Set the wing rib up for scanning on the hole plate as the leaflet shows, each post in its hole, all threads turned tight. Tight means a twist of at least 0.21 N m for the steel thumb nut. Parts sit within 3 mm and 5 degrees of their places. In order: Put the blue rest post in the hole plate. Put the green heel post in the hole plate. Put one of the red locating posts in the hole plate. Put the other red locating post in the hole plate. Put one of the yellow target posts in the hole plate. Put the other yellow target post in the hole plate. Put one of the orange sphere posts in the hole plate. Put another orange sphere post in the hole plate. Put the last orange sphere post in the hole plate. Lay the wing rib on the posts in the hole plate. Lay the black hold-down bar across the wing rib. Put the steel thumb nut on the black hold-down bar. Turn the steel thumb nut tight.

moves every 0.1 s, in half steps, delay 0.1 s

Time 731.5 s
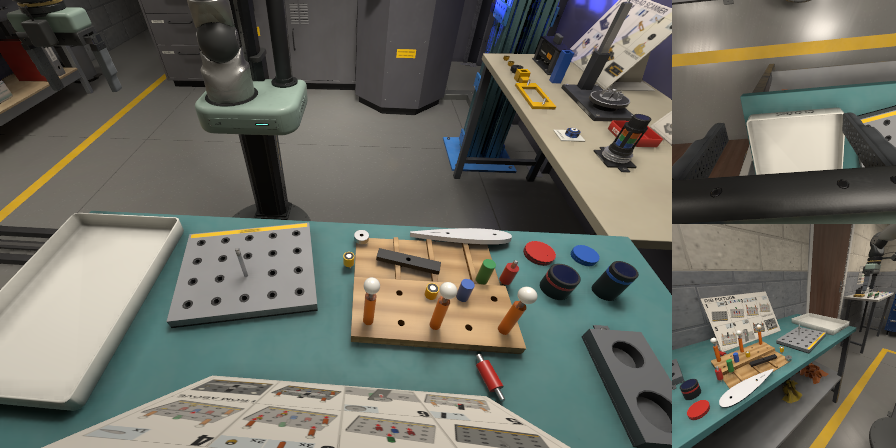C544 R381566413500600500600500492110e416479492

hold
B500504500
B500513500
B500526500
B500539500
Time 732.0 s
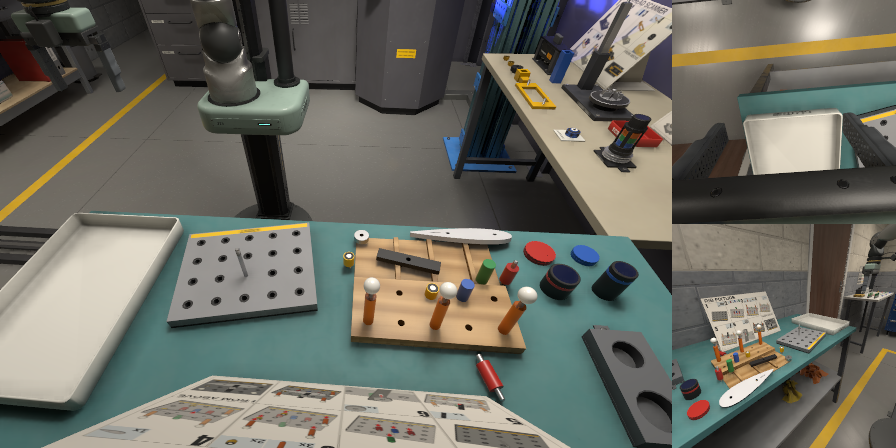C544 R384566413500600500600500492110e418479492

B500549500
B500557500
B500561500
B500563500
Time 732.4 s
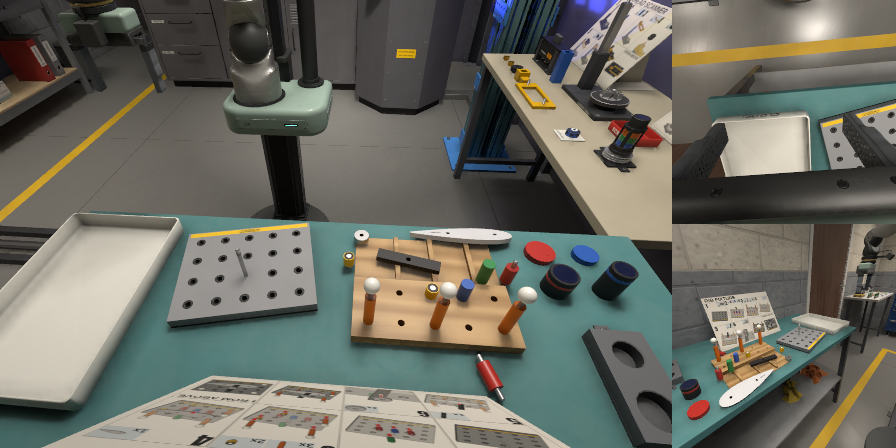C544 R407566411500600500600500492110e438479490

B500561500
B500556500
B500549500
B500540500
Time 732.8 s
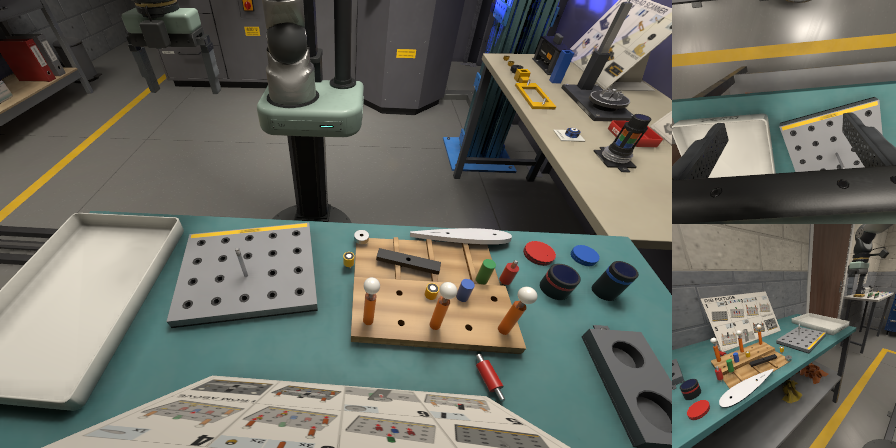C544 R433566409500600500600500492110e465479488

B500528499
B500515499
B500505503
B500500515
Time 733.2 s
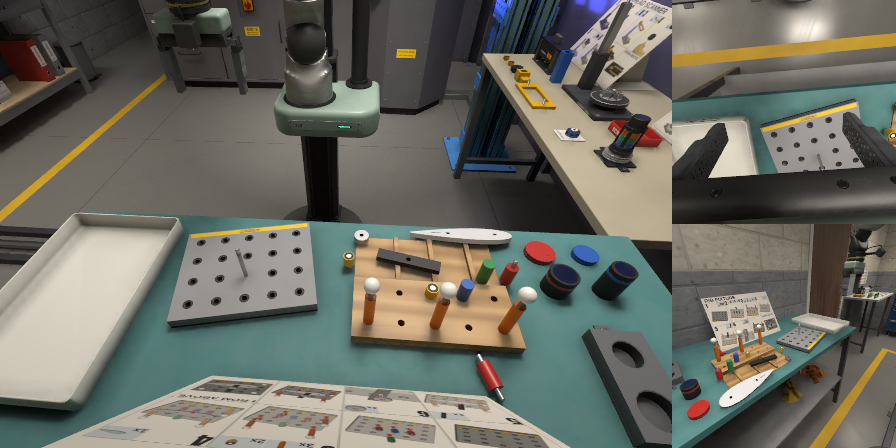C544 R444566408500600500600500492110e478479487

B500499531
B500500547
B500500558
B500500564
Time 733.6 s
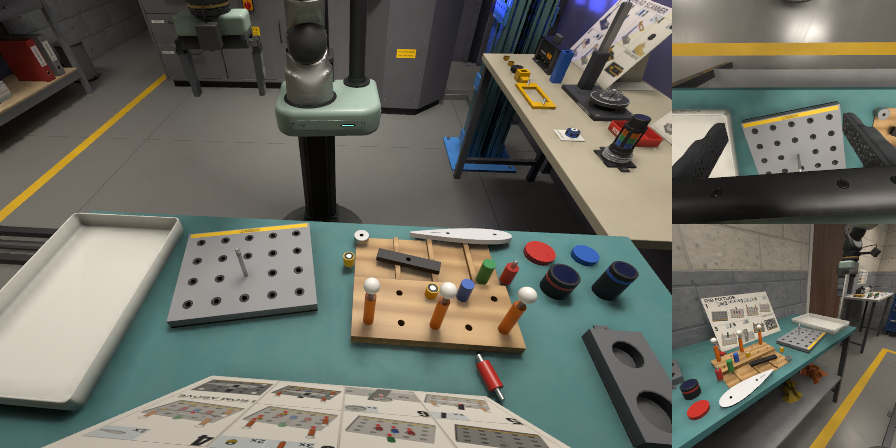C544 R455566405500600500600500503110e481479487

B500501566
B500501562
B500500553
B500500541
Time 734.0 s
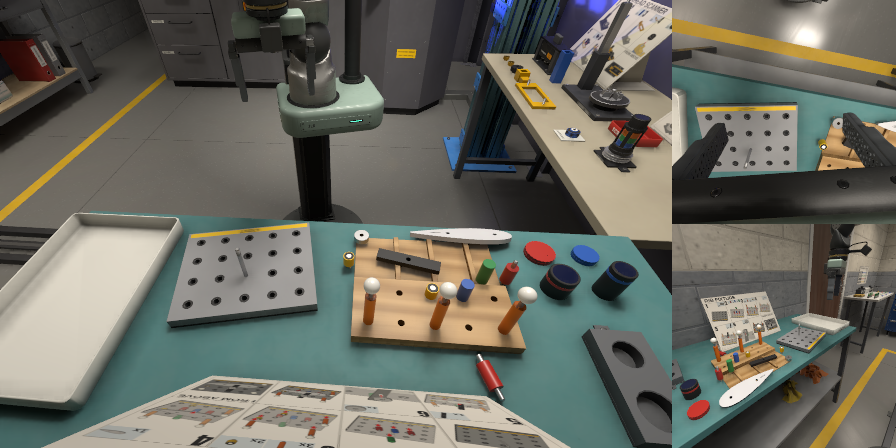C544 R478566402500600500598500522110e487479487

B500500525
hold
hold
hold
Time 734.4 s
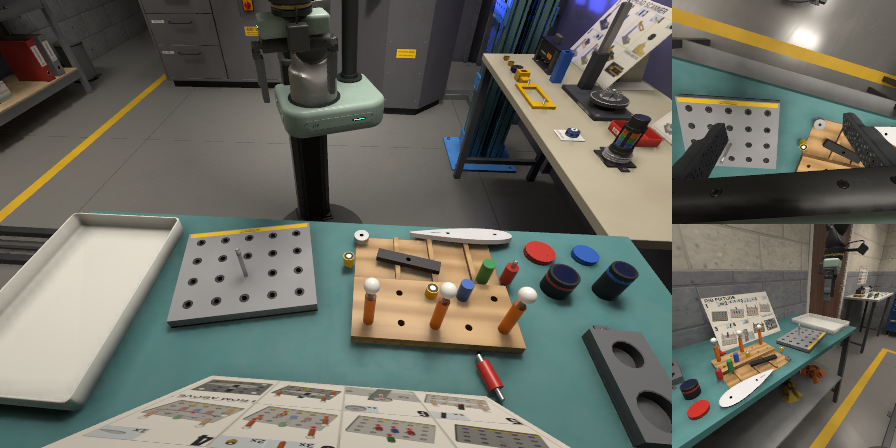C544 R485566402500600500596500528110e490479488

hold
hold
R515508486498500499460
R533520469498500499460
R554532450498502499460
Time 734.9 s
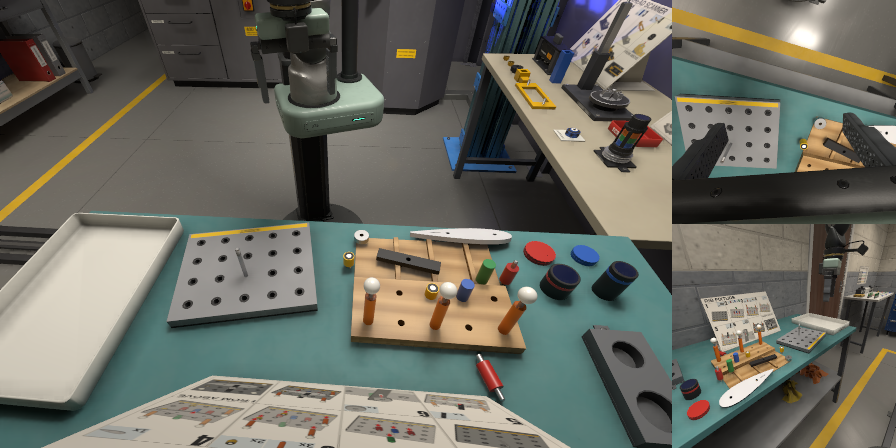C544 R486566401500600499596500528108e490479487

R568540438496502499461
R577544430494502498500
R577546428494502498500
R577546428492502498500
